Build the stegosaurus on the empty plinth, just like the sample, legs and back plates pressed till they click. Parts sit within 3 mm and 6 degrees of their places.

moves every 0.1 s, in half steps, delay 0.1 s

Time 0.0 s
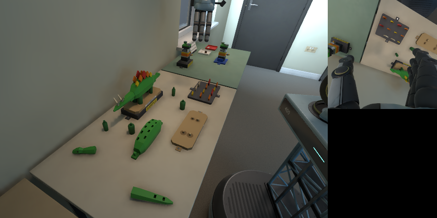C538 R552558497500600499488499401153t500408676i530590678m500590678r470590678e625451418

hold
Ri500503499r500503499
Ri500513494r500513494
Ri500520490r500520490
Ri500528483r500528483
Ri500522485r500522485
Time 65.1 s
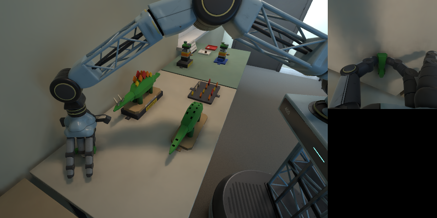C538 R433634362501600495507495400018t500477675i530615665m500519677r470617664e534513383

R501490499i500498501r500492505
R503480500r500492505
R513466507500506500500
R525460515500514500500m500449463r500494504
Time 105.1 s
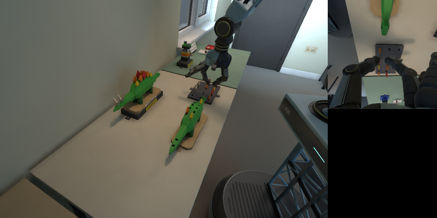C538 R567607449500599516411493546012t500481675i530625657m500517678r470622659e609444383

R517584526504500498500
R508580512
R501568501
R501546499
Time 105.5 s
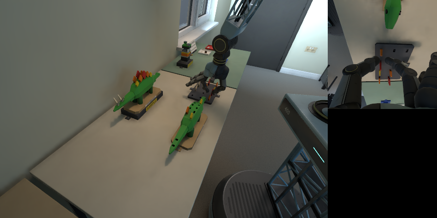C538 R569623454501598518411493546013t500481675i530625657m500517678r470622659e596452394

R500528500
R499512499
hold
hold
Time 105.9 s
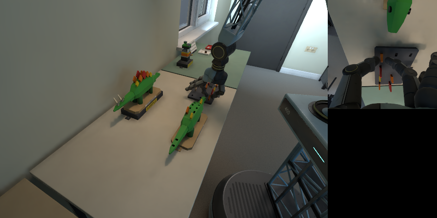C538 R569629454501598518411492546013t500481675i530625657m500517678r470622659e590456398

hold
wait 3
Rt500502500m500496500r500502498
R503502500497500500500t500504500m500495500
Rm500495500
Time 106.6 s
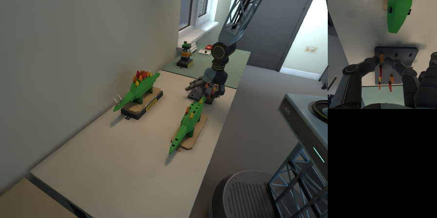C538 R570629454501598518411492545010t500482675i530625657m500515678r470622660e591455398

Rt500504501m500495500r500503497
Rt500504501m500495500
Rt500500499m500498499
Rt500514493i500496503m500476488r500502498
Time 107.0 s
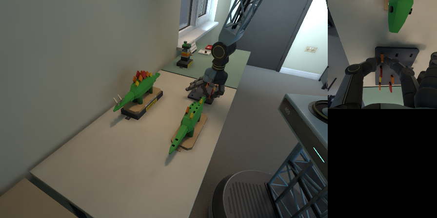C538 R570629454501598517411493546003t500485676i530625657m500511679r470621661e591455400

R500498500t500528483i500493506m500457470r500498501
R500490500t500538475i500493506m500446455r500495504
R500478500i500492506m500448457r500494505
R498456496t500536477i500492506m500447457r500495504
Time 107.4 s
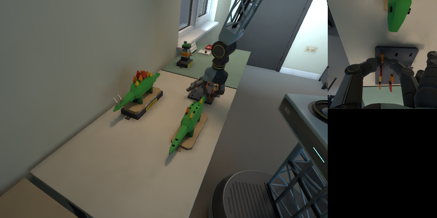C538 R570628454501598517411493546000t500487674i530618662m500509677r470614666e592455399

R495436490i500492506r500496503
R486424476501500501500i500492505
R474422463i500492505r500498502
R461426448i500492505
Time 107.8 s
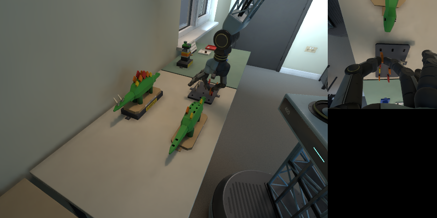C538 R568614451500598518411492546000t500488674i530608669m500509677r470610669e600448391

R451434438i500492505
R438444429500500500500i500492504r500497502
R428454422i500495502r500496503
R419462420501500501500
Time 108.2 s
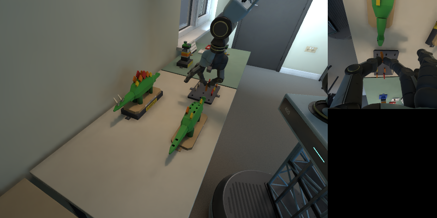C538 R557601437500598518411491545000t500488674i530599675m500509677r470607671e609443377

R418470418i500497501r500499500
R422474414r500502498
R430476408
R448476400500498503500r500497501
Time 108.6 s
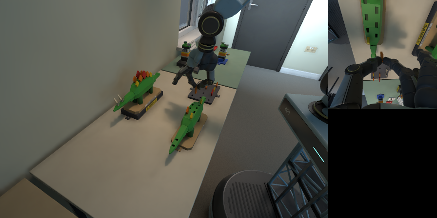C538 R540595420500598519411491545000t500488674i530596676m500509677r470605672e609442369

R469478392r500494503
R490486396r500493504
R503496408r500494503
R513512430
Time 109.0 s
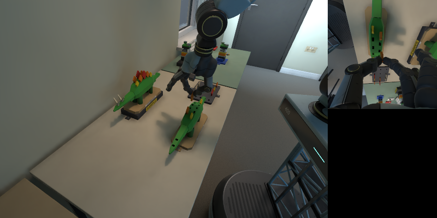C538 R535591398498598520411489545000t500488674i530595676m500509677r470600674e613441362

R511520450
R506524473t500535478m500447456r500497501
R502520491
hold
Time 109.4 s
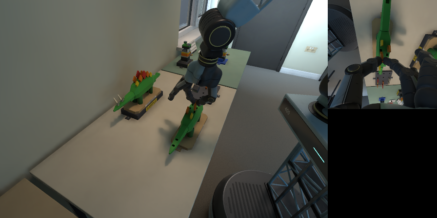C538 R537595389498598520411489545000t500488674i530595676m500509677r470596676e613441360

R500504500
R500500500
hold
hold
R500500500501500501500
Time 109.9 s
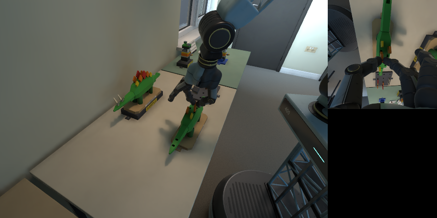C538 R537596389498598519411490545000t500488674i530595676m500509677r470595676e612441360

R500500500
R500500500500500500500
hold
hold
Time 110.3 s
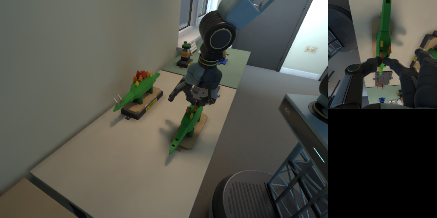C538 R537596389498598520411489545000t500488674i530595676m500509677r470595676e612441359

R500504500501502499500
R500508500503502497500
R497512500
R499514499
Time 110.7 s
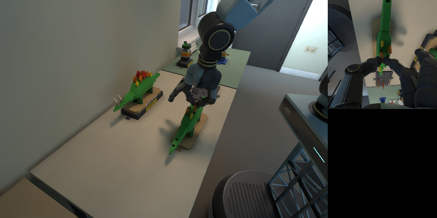C538 R537597389499598521411490545000t500488674i530595676m500509677r470595676e611441359

R500518500
R500524500
R500524500
R501520499
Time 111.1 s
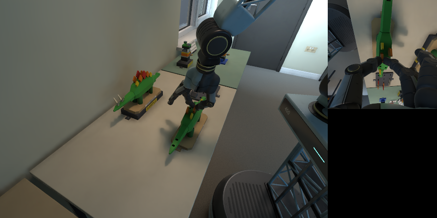C538 R536600389500598521411490545000t500488673i530595676m500509677r470595676e607443358

R500520500
hold
R500512500
R500506500
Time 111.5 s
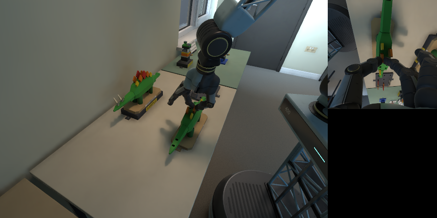C538 R537600389499598521412489545000t500489673i530595676m500510677r470595676e607443358

R500504500
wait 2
Rt500519491m500469483
R501502499t500501500m500499500
Rt500499500m500500501
R501502499m500499500
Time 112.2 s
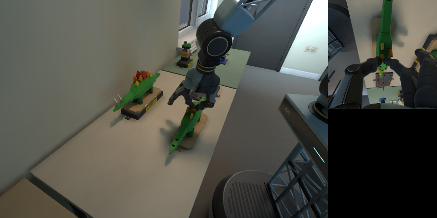C538 R537600389499598521412490545000t500488674i530595676m500511678r470595676e607442358

R501500499t500499499m500499499
R503496500m500499499
R503486500t500498500m500500499
R503476503t500498500m500500499
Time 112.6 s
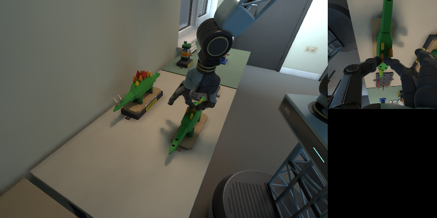C538 R537600389499598521411490545004t500486673i530595676m500513678r470595676e608442358

R511470521499502501500
R524474544494502503500t500501500m500500499
R538488571489500506500t500499501i500513493m500503500r500514493
R546504589488498508500t500498502i500517491m500504501r500520489
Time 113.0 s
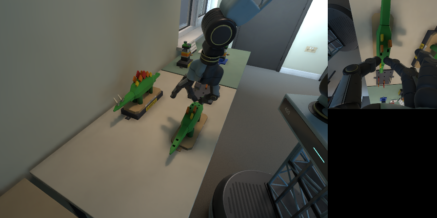C538 R540594395498598518412489546005t500485674i530595676m500513677r470595676e614440361

R545514590489500506500t500497502i500517490r500523486
R541518582489500506500i500515489r500515489
R538518576489500506500t500498501i500513490r500510492
R538516576490500505500m500501500r500505496
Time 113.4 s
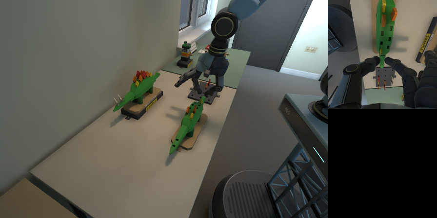C538 R549597412493599509412489547011t500482675i530616664m500516678r470619662e618439369

R538516573490500505500r500503497
R535518571490500505500i500503498r500505496
R537518572492500506500e485508537
R537516572492500506500i500501499e479510535
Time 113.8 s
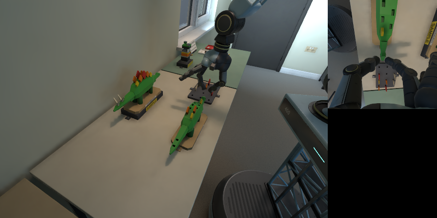C538 R557601428489599502413489548012t500481676i530624657m500517678r470623659e617441377

R538516571490500505500e472514534
R540518578490500505500e463518540
R547522590489500506500i500503497e448526547
R551524598488500508500e436536558
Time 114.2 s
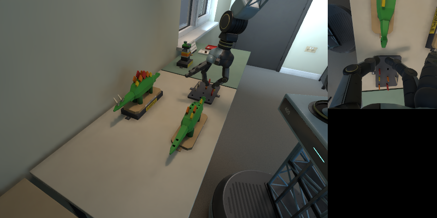C538 R564604443485599495413489548013t500481676i530621660m500517678r470624657e611443385

R549526597488498508500e443540570
R548526593488498508500e461542584
R549530591488500508500
R549540591486500506500i500504496
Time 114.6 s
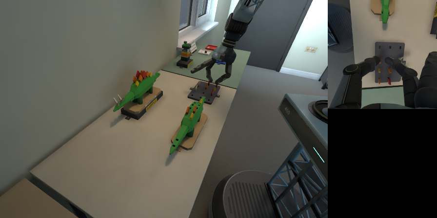C538 R575609463479597485413489549013t500481676i530622659m500517678r470624657e600451399

R541554579489500506500
R532564562492500503500
R520566537496500502500
R509564517
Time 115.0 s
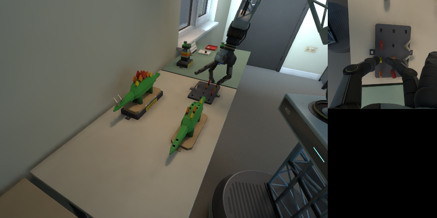C538 R582621478476594477414490549013t500481676i530622659m500517678r470624657e596463421

R503550503
R501530499
R499514499
hold
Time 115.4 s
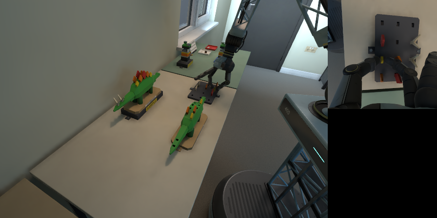C538 R583630479476594477414490549013t500481676i530622659m500517678r470624657e593470429

hold
hold
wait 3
R501500499500500503500t500503500i500503497m500497500
R499500499502502504500t500505500m500495500
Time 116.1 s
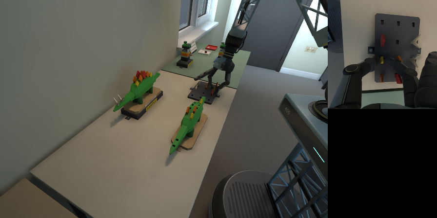C538 R583630479476594477414489550013t500481676i530622659m500517678r470624657e593470429

Rt500505500
Rt500505500i500503497m500495500
Rt500505500m500495500
Rt500507497i500503497m500489495r500499501
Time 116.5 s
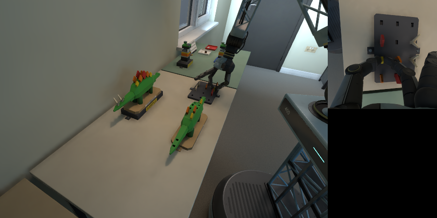C538 R583630479474594478414488550004t500486676i530621660m500513678r470624657e595469430

Rt500521489i500500499m500467481r500495504
R500498500t500534478i500497502m500450462r500493506
R500490500t500537474i500494505m500447456r500493506e497496492
R500478497t500537475i500495504m500446456r500492506e498490485
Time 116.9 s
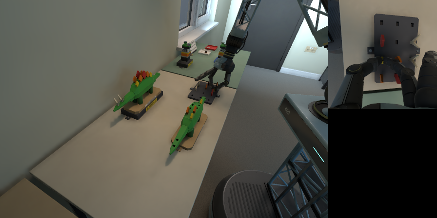C538 R583630479474594478414488550000t500489675i530615665m500510677r470619661e595469429

R497464494i500496503m500446457r500492506
R495452490i500497502r500492506
R487452482i500497502r500492505
R479456473t500536476i500498501r500492505
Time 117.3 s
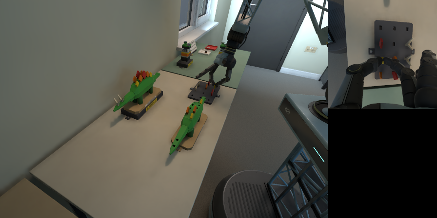C538 R582622478474594478414488550000t500489674i530610669m500511677r470611668e595465424

R473462464i500498501r500495503
R466462457i500497502r500495503
R448462444i500495503r500495502
R432460432
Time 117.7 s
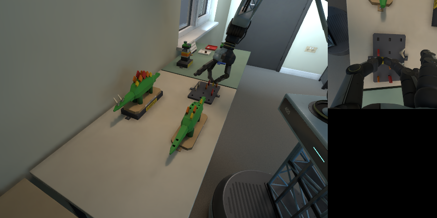C538 R576614470474594479414488550000t500489674i530607671m500511677r470603673e597459415

R419462423i500498501r500497501
R412464424i500498501r500495502
R409466422e494480432
R410468420
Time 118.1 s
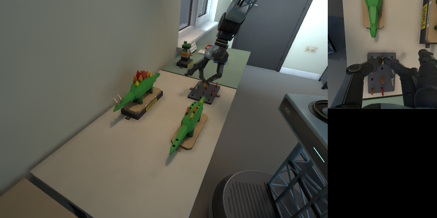C538 R559606454474594478414488550000t500489674i530603673m500511677r470597675e598452401

R415468416i500498501m500446456r500498501
R424466411
R442466400
R462468391
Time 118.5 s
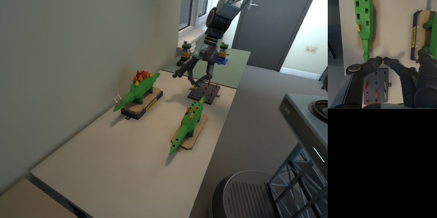C538 R542599436474594478414488550000t500489674i530601674m500511677r470595676e599448387

R486476392i500498501
R502486404
R508502423
R509516443
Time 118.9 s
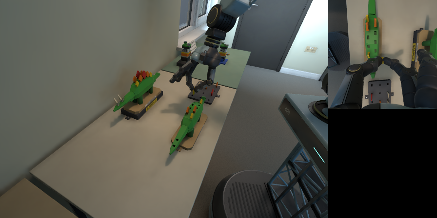C538 R539595415474594479414488550000t500489674i530600675m500511677r470595676e609443377

R506522470499500499500
R502520489
R500512500
hold
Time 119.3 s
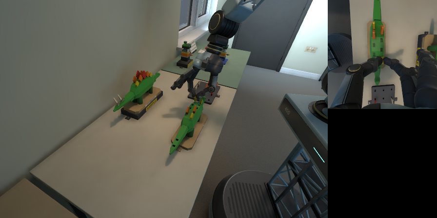C538 R540599409475594478414489550000t500489674i530600675m500511677r470595676e609442375

hold
hold
hold
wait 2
R499504499500500503500
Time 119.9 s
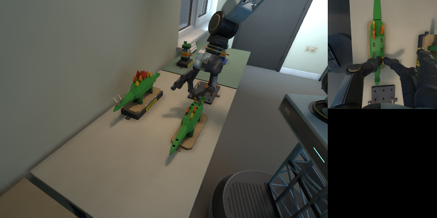C538 R540600409475594478414489550000t500489674i530600675m500511677r470595676e609443376

R500510497
R501514499500500503500
R500516500
R500520500
